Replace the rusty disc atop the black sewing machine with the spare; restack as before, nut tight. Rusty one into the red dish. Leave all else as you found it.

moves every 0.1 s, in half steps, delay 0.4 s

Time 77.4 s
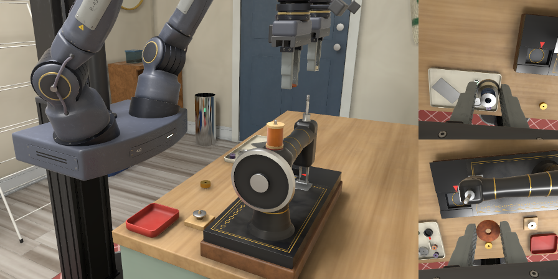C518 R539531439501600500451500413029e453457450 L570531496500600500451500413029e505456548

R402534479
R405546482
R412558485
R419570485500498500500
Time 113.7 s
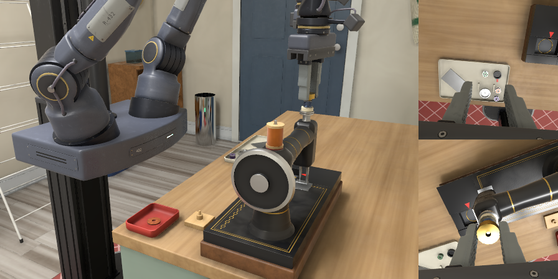C518 R555538442500600500417500445026e471471451 L568526506500600500451500413040e499453556

R494502501497616499500
R494502501497618499500
R494502501499616498500
R494502501499592498510
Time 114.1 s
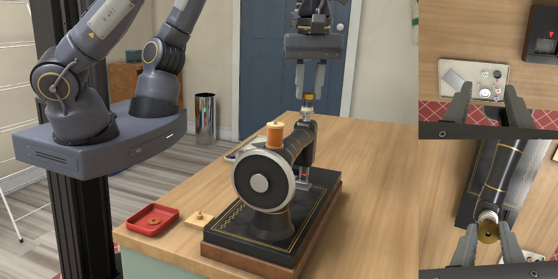C518 R555538442500600500405499531026e472471455 L568526506500600500451500413040e499453556

R494502501499544498500
R494502501499512498500
hold
hold
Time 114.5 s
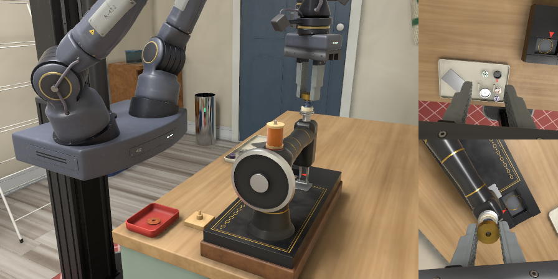C518 R555538442500600500457500590026e472470459 L568526506500600500451500413040e499453556

hold
R493500500500474500500
R493500500500426500500
R491502501500394500500
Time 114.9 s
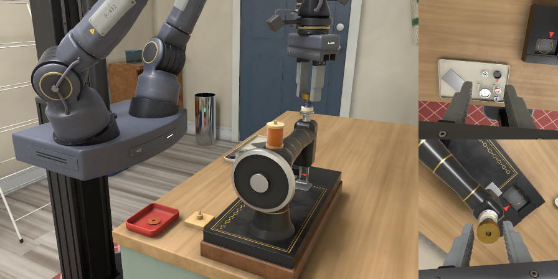C518 R555538442500600500462500592036e472470459 L568526506500600500451500413040e499453556

R491502501500384500500
R494500501500382500500
R493500500500384500500
R491502501500382500500
